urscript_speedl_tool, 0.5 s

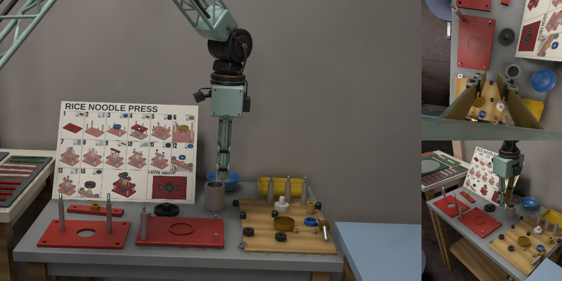R 48 499 1341, -2 100 -1, 1 1 100, 34. Camera 1406, 1 30 96, 100 -3 0

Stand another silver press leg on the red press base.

speedl(in_tool([-0.180, 0.134, 0.007, 0.00, 0.00, 0.00]), a=5)
rq_move(205)
